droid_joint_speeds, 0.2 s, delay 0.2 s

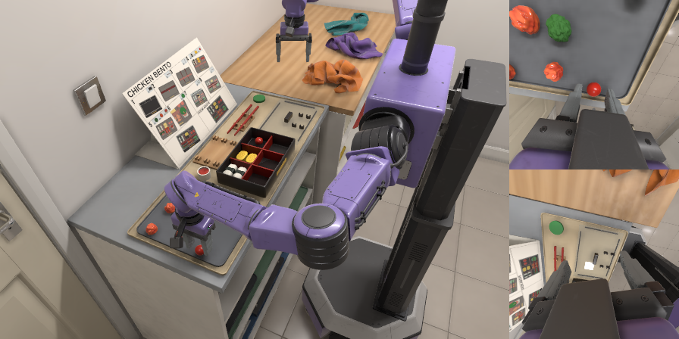R joints 159 39 25 109 110 84 -103, 464 -260 217, 0 0 -100, -93 -37 0, 94. L joints 150 84 18 102 -60 -93 -49, 438 487 44, 0 0 -100, -100 0 0, 44. Torso joints 740. Base. Camera 34 916 850, 34 -64 -69, -90 -43 -4

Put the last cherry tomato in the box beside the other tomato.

[0.00, 0.00, 0.00, 0.00, 0.00, 0.00, 0.00, 0.00, -0.01, -0.01, -0.01, -0.01, 0.00, 0.02, -0.01, 0.53, 0.000, 0.000, 0.000, 0.00]
